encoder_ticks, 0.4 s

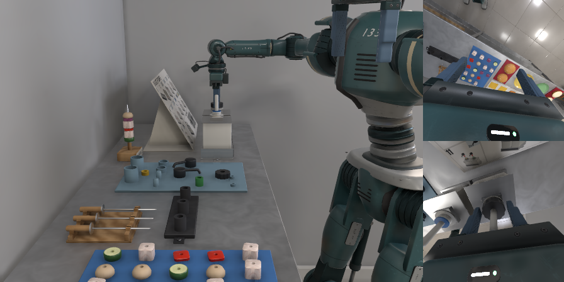R joints 111 101 -110 94 -94 91 13, 306 -593 1038, 0 0 -100, -34 -94 0, 56. L joints 149 67 -116 106 119 -112 39, 351 348 1294, 0 0 -100, 0 100 0, 110. Torso joints 491. Base. Camera 763 942 1341, -26 -93 -27, -96 27 0
3308,3203,797,3114,979,3082,2191,56,3747,2811,726,3249,3407,772,2495,110,491,0,0,2048

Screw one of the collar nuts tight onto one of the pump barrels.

3322,3204,784,3113,977,3083,1592,56,3747,2812,725,3251,3406,774,2495,110,492,0,0,2048
